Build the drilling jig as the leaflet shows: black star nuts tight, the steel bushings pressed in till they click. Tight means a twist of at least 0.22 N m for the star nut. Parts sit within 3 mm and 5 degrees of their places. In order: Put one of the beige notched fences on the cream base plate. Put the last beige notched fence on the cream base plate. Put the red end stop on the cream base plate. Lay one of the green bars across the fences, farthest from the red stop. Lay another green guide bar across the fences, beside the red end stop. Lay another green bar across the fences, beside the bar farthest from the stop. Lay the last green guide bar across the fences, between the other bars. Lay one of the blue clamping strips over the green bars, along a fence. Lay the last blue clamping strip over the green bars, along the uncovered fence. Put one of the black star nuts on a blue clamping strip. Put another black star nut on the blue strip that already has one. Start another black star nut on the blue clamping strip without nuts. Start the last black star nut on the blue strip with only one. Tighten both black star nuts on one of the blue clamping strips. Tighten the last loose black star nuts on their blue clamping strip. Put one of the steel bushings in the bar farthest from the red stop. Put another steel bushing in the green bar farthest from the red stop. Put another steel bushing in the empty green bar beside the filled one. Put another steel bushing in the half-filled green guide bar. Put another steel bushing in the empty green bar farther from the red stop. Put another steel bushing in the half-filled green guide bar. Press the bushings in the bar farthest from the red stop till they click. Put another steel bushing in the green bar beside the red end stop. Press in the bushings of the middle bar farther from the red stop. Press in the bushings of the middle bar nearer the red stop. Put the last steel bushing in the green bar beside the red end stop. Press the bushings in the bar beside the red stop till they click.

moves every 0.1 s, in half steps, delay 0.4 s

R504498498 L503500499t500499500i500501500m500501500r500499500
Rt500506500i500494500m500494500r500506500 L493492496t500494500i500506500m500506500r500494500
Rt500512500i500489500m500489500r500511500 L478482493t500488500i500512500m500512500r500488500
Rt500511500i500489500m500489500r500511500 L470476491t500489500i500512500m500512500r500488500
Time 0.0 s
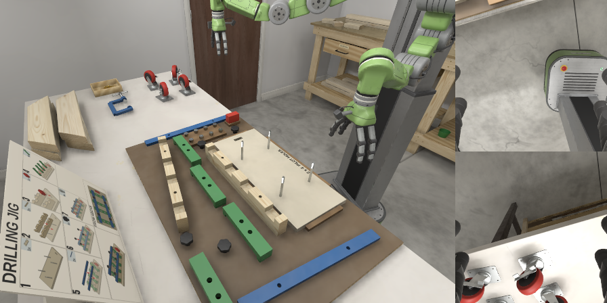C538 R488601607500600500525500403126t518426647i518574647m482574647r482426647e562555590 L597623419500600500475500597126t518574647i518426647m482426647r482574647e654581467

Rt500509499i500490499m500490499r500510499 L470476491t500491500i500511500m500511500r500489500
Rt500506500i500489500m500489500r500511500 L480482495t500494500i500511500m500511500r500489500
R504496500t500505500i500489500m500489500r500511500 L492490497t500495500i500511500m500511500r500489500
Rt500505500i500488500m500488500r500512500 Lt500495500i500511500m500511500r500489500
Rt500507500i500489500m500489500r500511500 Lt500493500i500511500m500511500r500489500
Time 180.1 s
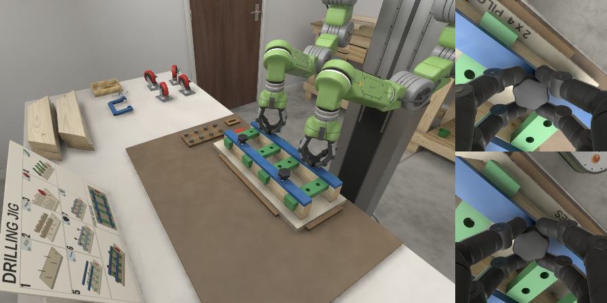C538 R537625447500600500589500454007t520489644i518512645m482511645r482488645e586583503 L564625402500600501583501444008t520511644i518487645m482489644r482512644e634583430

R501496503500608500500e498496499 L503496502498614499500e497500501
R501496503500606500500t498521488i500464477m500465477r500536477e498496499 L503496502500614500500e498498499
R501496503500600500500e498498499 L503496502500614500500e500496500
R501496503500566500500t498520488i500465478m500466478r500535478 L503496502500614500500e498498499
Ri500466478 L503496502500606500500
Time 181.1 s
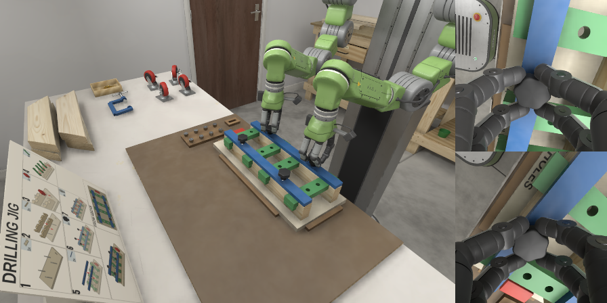C538 R537625447500600500467500406004t521491644i518511645m482512645r482488645e586585503 L564625402501600500419501441007t522510644i518487645m482492643r482511644e633584430

R502496504500560500500t498519489i500467479m500467479 L501496498500556500500e495498497
R502496501500590500500e498498499 L501496498500570500500e498494499
R502496501500602500500i500467480m500467480r500533480 L501496498500572500500
R503496502500572500500 L501496498501574503500
R502496504500532500500 L501494498501570503500t495482489i500536478m500527481r500469480
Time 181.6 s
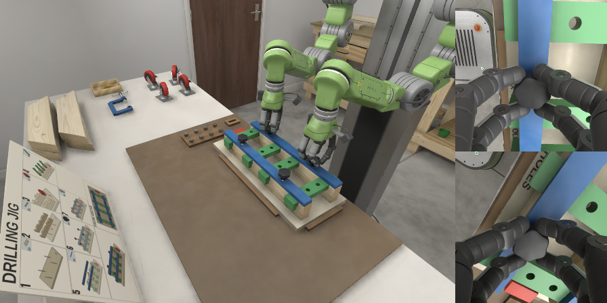C538 R537625447500600500450500414004t521491644i518511645m482512645r482488645e586585503 L565625402501600500409501458007t522509643i518487645m482492643r482511644e633584430

L501494498500546500500t495485490i500534479m500524483r500471482
Lt495486492i500532482m500521486r500472484
L500494500t494488492i500530483m500519487r500474485
L500494500501502503500t494489493i500529484m500518488r500475486
Lt494490494i500528485m500517489r500476487
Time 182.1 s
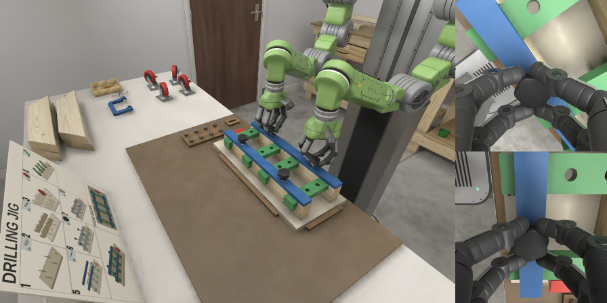C538 R537625447500600500416500446004t521491644i518511645m482512645r482489645e585586502 L565625402501600500401501513003t524505642i518487645m482497642r482509643e633585430

Li500527486m500516489r500477488
Rt498519490i500468481m500468481r500532481 Lt495491494r500478488
R502496504500502500500t498512494i500477488m500477488r500523488 L498494499500500500500t495496497i500519491m500508494r500485493
R502496504500498500500t498497500i500496498m500496498r500503498 L497494498500496500500t496508501i500503498m500492501r500501500
R502496504500496500500t498487502i500511501m500510501r500489501 L497494498500494500500t496517504i500492502m500481504r500513503
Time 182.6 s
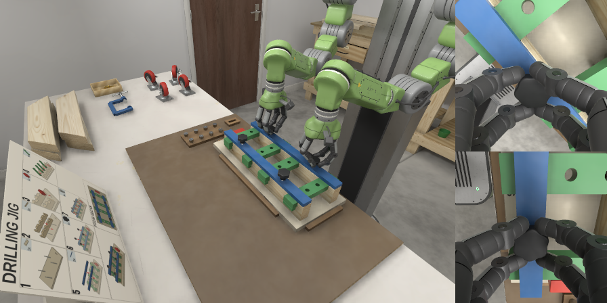C538 R537625447500600500416500446004t521491644i518511645m482512645r482489645e585586502 L565625402500600500401500515004t524506643i518486645m482497642r482510643e633585430

R502496504500496500500t499485502i500513501m500512501r500487501 L498494496499494502500t496519504i500490502m500479504r500515503
R502496504500496500500t498485502i500514501m500513501r500486501 L499494497499494502500t496518504i500490502m500480504r500516504
R502494501501494498500t499494501i500508501m500507501r500492501 L502494501500492500500t497506501i500495501r500508502
R502476501500494500500t499500500i500502500m500502500r500498500 L502476501t499500500i500499500m500498500r500502500
R500460500500490500500t500502500i500499500m500499500r500501500 L502460501500490500500m500502500r500498500
R497460498500462500500i500498500 L495458497500458500500t500498500m500503500
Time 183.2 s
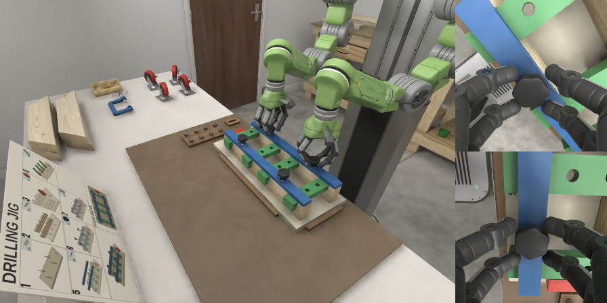C538 R537624447500600500418500443031t519476646i518523646m482523646r482477646e586585503 L564624402500600500400500509032t520524647i518477647m482477646r482523646e632584430

R490468494500428500500 L489468496500422500500m500502500r500499500
R485482491500404500500 L484482492500398500500
R481492489500392500500 L483492490500388500500
R481498489500388500500 L481498489500384500500
R481496489499388502500e492488493 L481498489500384500500e482484491
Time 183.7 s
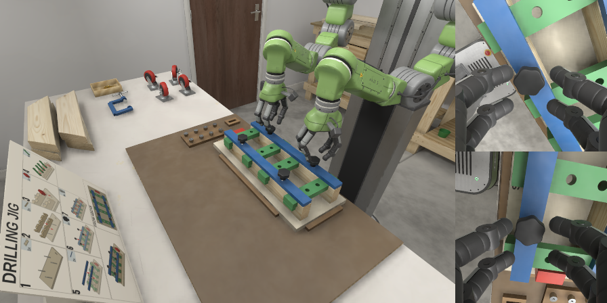C538 R536617446500600500437500422033t518476646i518524647m482524646r482475646e584579501 L563617401500600500402500479033t518524647i518476647m482475647r482524647e631577429

R483496490499388502500e494498494 L483498490499384502500e482488491
R483496490500388500500e491502492 L483496490499384502500e482492491
R483498490500388500500e488502488 L483496490500382500500e482488491
R481498489500386500500e489504491 L483498490500382500500e480490490
R481498489500388500500e489502491 L482498491500384500500e482488491
